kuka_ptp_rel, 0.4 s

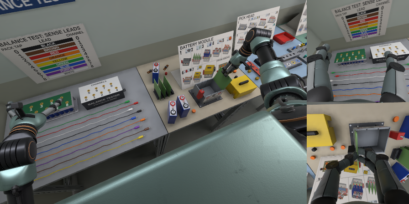R joints 26 53 53 53 -92 -118, 462 -642 199, 5 11 -99, 0 99 11, 0, tips 0 -7 144, 12 6 146, -12 6 146. L joints -13 17 136 0 -55 92, 530 281 349, 93 4 -37, -5 -97 -25, 126, tips 0 75 145, 12 -74 147, -12 -74 147. Torso joints 935. Base. Camera 115 -28 801, 47 -20 -86, -39 -92 0

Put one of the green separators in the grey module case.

R: PTP_REL {A1 3.62, A2 -1.93, A3 -3.38, A4 -4.20, A5 -1.61, A6 -1.44}
L: PTP_REL {A1 -0.16, A2 0.02, A3 0.20, A4 -0.07, A5 0.00, A6 0.06}
